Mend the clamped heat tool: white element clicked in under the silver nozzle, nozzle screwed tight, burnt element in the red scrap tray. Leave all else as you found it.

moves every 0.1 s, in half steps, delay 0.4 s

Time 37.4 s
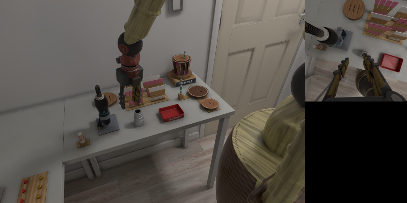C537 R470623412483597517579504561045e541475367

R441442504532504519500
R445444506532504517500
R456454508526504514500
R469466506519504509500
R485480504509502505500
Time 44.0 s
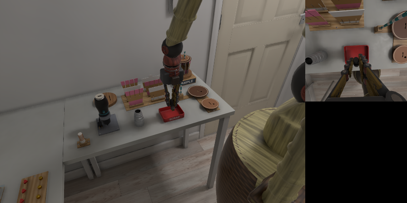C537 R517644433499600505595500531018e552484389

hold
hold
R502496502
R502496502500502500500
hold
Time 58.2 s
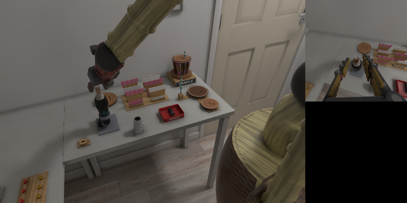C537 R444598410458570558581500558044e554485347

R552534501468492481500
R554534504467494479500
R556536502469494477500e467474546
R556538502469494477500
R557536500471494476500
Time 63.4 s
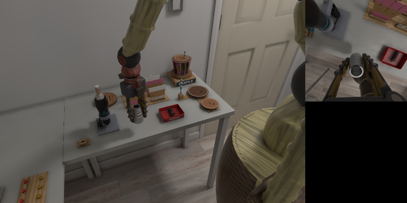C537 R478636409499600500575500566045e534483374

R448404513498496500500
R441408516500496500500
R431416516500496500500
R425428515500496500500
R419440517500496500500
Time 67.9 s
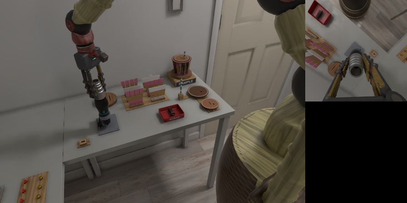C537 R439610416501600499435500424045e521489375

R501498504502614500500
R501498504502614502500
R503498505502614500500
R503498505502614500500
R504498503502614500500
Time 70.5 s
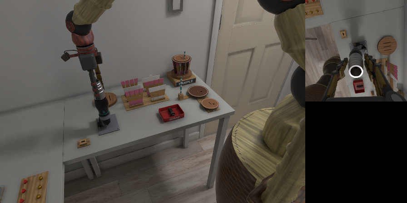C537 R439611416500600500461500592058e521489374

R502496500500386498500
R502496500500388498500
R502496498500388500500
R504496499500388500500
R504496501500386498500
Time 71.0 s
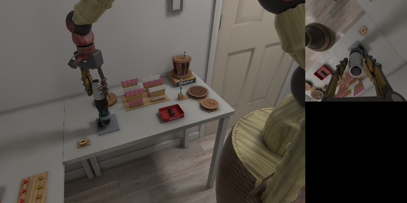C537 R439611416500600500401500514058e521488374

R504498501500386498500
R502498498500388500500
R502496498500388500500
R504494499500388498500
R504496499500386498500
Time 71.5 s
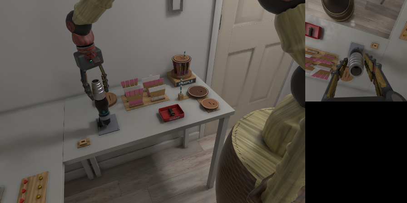C537 R439611416500600500429500430058e521488374

R502498500500386500500
R502498500500388500500
R504496501500388500500
R504496499500388500500
R502496498500386498500
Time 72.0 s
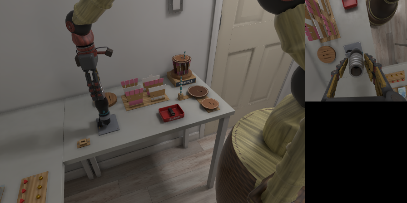C537 R439611416500600500523500403058e521489374

R502496498500386498500
R502496498500388500500
R504496501500388500478
R504496501500388500500
R502496498500394500500
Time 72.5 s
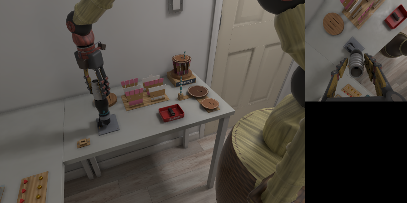C537 R439611416500600500598500479058e521489375

R502496498500434500500
R502496498500482500500
R504496499500542500500
R504496499500586500500
R504496499500608500500
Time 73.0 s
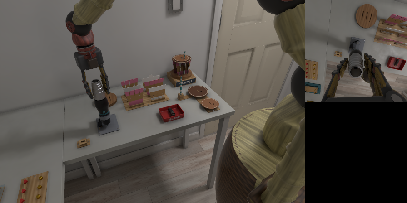C537 R439611417500600500572500569049e521489374

R504496499500612502500
R504496499500614502500
R502496498500614502500
R502496498500614502500
R502496498502612502500
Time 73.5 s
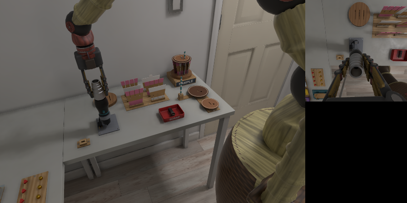C537 R439611417500600500596500529045e521489375

R502496500502612502500
R502496500502614502500
R500496500502614502500
R500496500502614502500
R500496500504612503500
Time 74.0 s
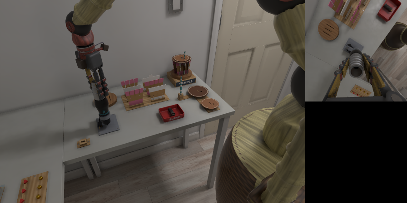C537 R439611416501600500567499426045e521489375

R500496502504612503500
R500496502504614503500
R500496502504614503500
R502496502504614503500
R502496502502612500500
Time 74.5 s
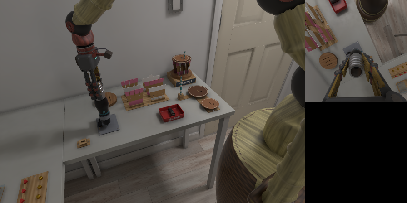C537 R439611416501600499472499404045e521489375

R502496502502612500500
R502496502502614500500
R502496502502614500500
R504496503502612500500
R504496503502612500500
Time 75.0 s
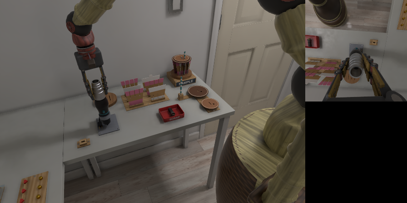C537 R439611416500600499403500475045e521489375

R504496503502614500500
R504496503502614500500
R504496503502614500500
R506496503502612500500
R506496501502606500513
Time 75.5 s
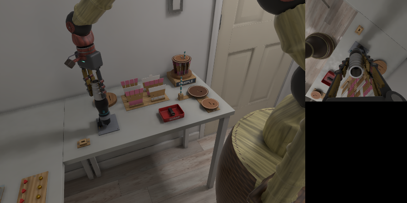C537 R439611416500600499421501562045e521489375

R506496501502568500500
R506496501502528500500
R504496501
hold
hold
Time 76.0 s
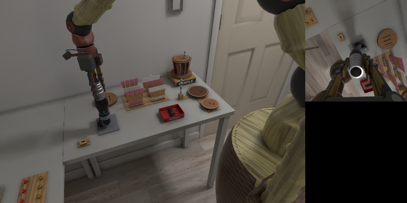C537 R439611416500600499518501598045e521489375

hold
hold
hold
R504496499500454500500
R504496499500408498500
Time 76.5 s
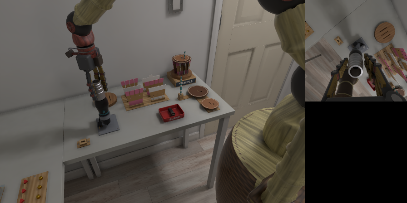C537 R439611417500600500523500597058e521489375

R502496498500386498500
R502496500500386500500
R504496501500386500500
R504496501500388500500
R504496499500388498500
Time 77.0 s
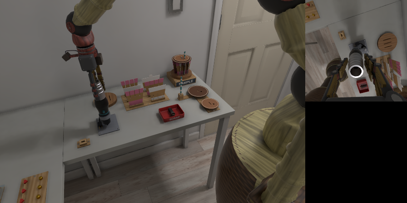C537 R439611416500600500481500598058e521489374

R502496498500388498500
R502496498500386500500
R504496501500386500500
R504496501500388498500
R504496499500388498500
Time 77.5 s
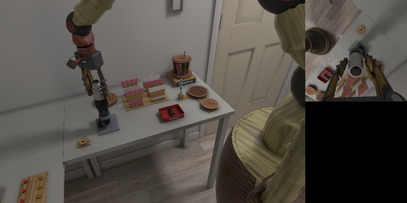C537 R439611416500600500403500525058e521489374

R502496498500386500500
R502496498500386500500
R504496501500388498500
R504496499500388498500
R502496498500388500500
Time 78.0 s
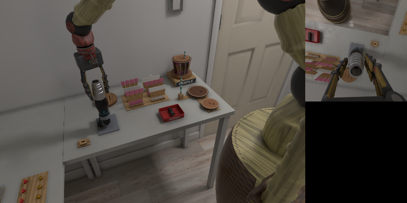C537 R439611416500600500429500430058e521489374

R502496498500386500500
R504496501500386498500
R504496501500388498500
R502496498500388500500
R502496498500388500500
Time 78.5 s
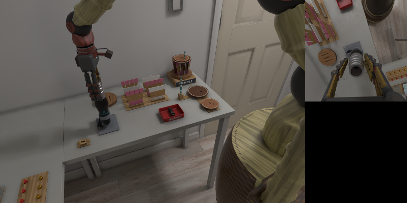C537 R439611416500600500513500401058e521489374

R502496498500386500500
R502496500500386500500
R504496501500388500500
R504496499500388498478
R504496499500388498500
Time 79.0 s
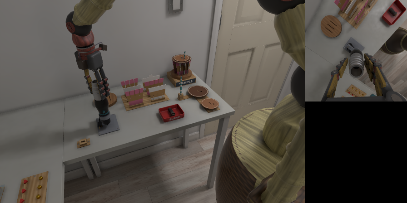C537 R439611416500600500591500459058e521489375

R502496498500394500500
R502496500500434500500
R504496501500482500500
R504496499500542500500
R502496498500586502500
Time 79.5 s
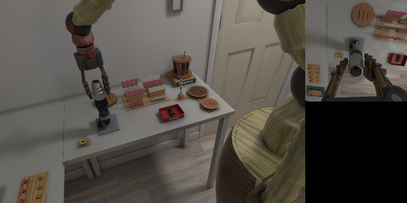C537 R439611416501600500582500557058e521489375

R504496501500608502500
R504496501500614502500
R502496500500614500500
R502496500500614502500
R502496500502612502500
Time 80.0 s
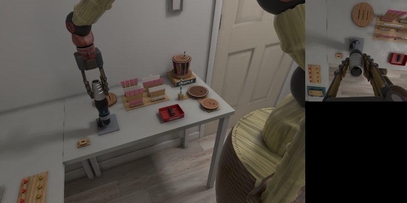C537 R439611416500600500596500529046e521489375

R502496500502612502500
R502496500502614502500
R502496500502614502500
R502496500502614502500
R502496500502612502500
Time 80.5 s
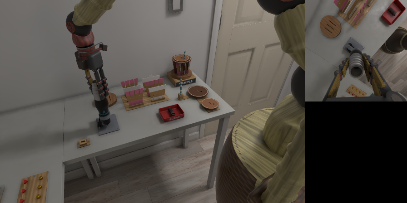C537 R439611416500600500581499441045e521489375

R502496500502612502500
R502496502502614502500
R502496502502614502500
R502496502502614500500
R502496502502612500500
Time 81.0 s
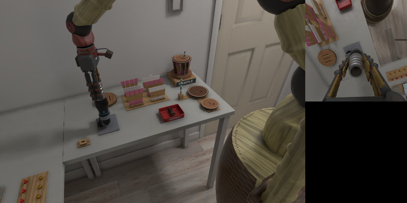C537 R439611416500600499482499402045e521489375

R502498502502612502500
R502498500502614502500
R502498500500614502500
R502496500500612502500
R502496500502612502500
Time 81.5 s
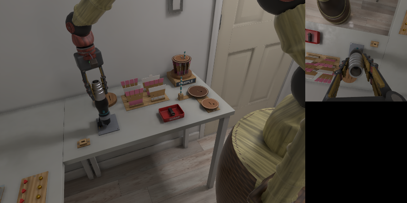C537 R439612416501600500410500455045e521489375

R502496500502614502500
R502496500502614502500
R502496500502614502500
R502496500502614502500
R502496500502612502500
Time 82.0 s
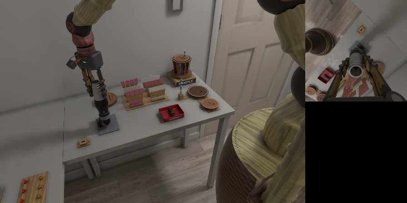C537 R439612416501600499422501562045e521489375

R502496500502606502513
R502496500502568500500
R502496500502528500500
hold
hold
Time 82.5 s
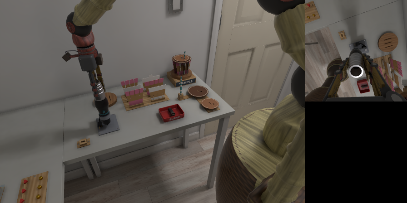C537 R439612416500600499501501600045e521489375

hold
hold
R504496499
hold
hold
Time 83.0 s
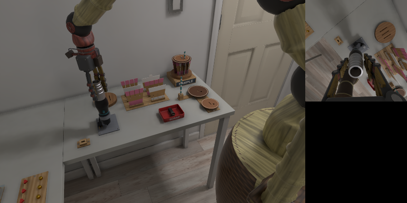C537 R439612417500600500523500597058e521489375

R502496500500456500500
R502496500500412500500
R502496498500392500500
R504496499500392500500
R504496499500394500500
R504496501500394500500
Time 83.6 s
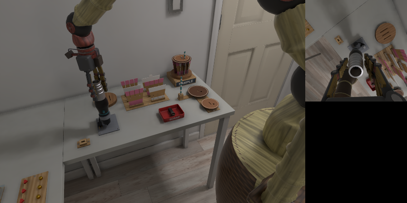C537 R439612417500600500502500600058e521489375

R504496499500394498500
R504496499500392498500
R502496498500392500500
R502496500500394500500
R504496501500394500500
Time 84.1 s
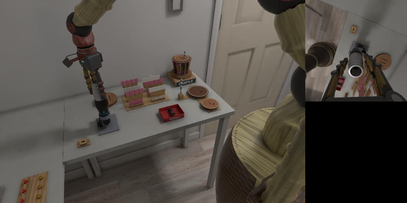C537 R439612417500600500419500558058e521489375

R504496501500394500500
R504496499500394498500
R502496498500392498500
R502496498500392500500
R502496500500400500500
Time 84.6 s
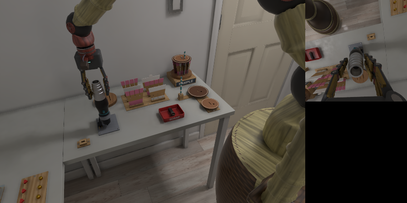C537 R439612417500600500406500466058e521489375

R504496501500436500500
hold
hold
R502496498500500500478
hold
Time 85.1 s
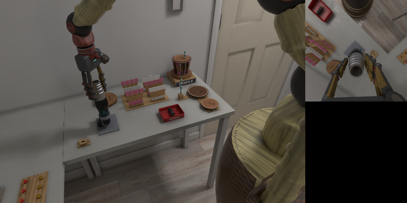C537 R439612417500600500465500406058e521489375

hold
hold
hold
hold
hold
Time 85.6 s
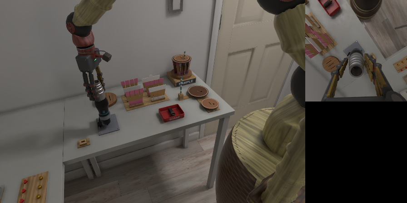C537 R439612416500600500475500403057e521489375

hold
R504496501500508500500
R504496501500544500500
R504496501502582500500
R504496501502604502500
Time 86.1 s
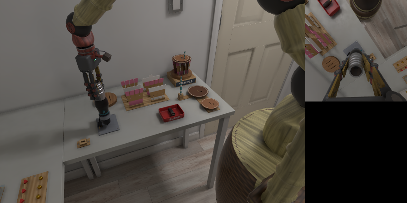C537 R439612416500600500475500403045e521489375

R504496501502608502500
R504496501500608500500
R504496501500608502500
R504496501500606502500
R502496500502606502500
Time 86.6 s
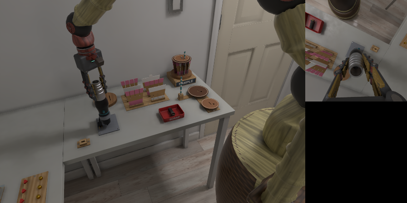C537 R439612416500600500419500441045e521489375

R502496500502608502500
R502496500502608502500
R502496500502606502500
R502496500502606502500
R502496500502608502500
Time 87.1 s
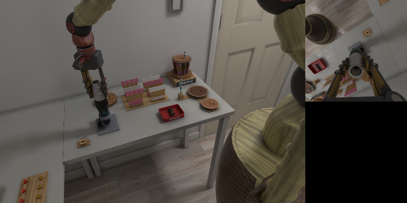C537 R439612416501600500403501524045e521489375

R502496500502608502500
R502496500502608502500
R502496500504600501500
R500496502504566501500
R504496503502528500500
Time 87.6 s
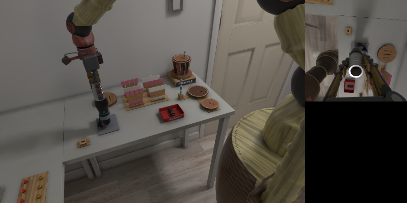C537 R439612416501600499465501594045e521490375

hold
R506496501
R506496501500500500513
hold
hold
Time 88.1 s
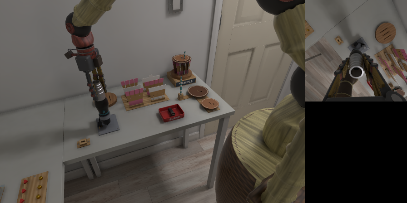C537 R438612416500600500522500598045e521489375

hold
hold
hold
R503496496500492500500
R502496498500454500500
R502496498500412500500
